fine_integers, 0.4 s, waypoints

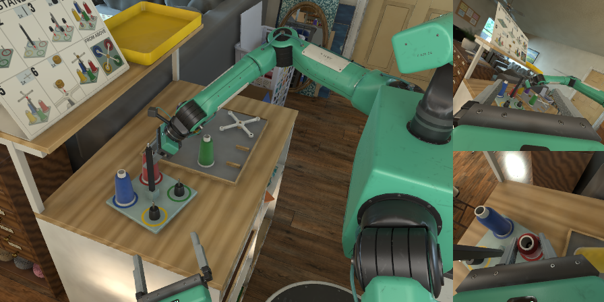R 729 -64 94, 56 32 -76, 50 -87 0, 45. L 464 305 249, 62 -76 20, -77 -53 36, 110. Base. Camera 243 677 865, 23 -73 -64, -93 -35 7
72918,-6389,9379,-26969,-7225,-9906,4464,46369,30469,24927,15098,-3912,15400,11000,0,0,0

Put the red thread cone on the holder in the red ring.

72923,-6376,9296,-26982,-7228,-9898,6364,46388,30469,24923,15104,-3920,15401,11000,12,7,5
